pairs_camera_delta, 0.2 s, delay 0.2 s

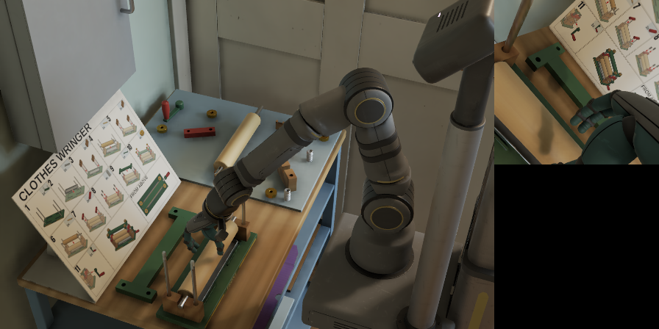R -87 184 1577, 22 75 62, -91 -8 42, 49, tips 14 9 104, 18 70 106, 4 71 105. Base. Camera 1249, -1 -76 -65

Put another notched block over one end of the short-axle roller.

position x=-10 y=-109 z=-6 rotation rx=+0.0 ry=-0.8 rz=-0.6 grip=+9 thumb thumb_x=+0 thumb_y=-4 thumb_z=-1 index index_x=-1 index_y=+5 index_z=+0 middle middle_x=+0 middle_y=+4 middle_z=-1 | base forward=+0 left=+0 turn_left=+0.0
